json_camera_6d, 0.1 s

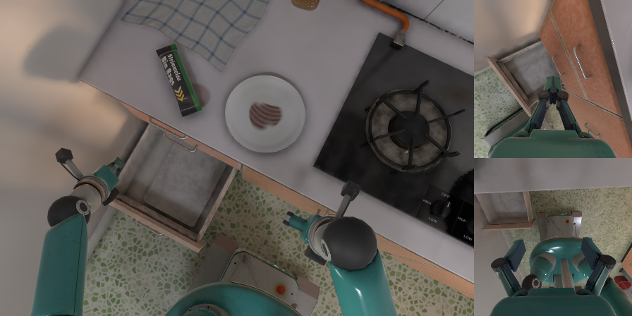R 154 153 686, 0 16 99, 89 46 -7, 96. L -304 16 834, 4 -39 92, 81 -53 -26, 0. Camera 1614, 0 -16 -99
{"right": {"position": [0.154, 0.153, 0.686], "rotation": [0.464, -0.875, 0.139, 0.886, 0.458, -0.072], "gripper": 0.096}, "left": {"position": [-0.304, 0.016, 0.834], "rotation": [-0.589, -0.754, -0.292, 0.807, -0.529, -0.263], "gripper": 0.000}}

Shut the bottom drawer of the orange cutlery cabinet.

{"right": {"position": [0.154, 0.153, 0.686], "rotation": [0.464, -0.875, 0.138, 0.886, 0.458, -0.072], "gripper": 0.096}, "left": {"position": [-0.317, 0.053, 0.872], "rotation": [-0.634, -0.729, -0.258, 0.768, -0.555, -0.318], "gripper": 0.000}}
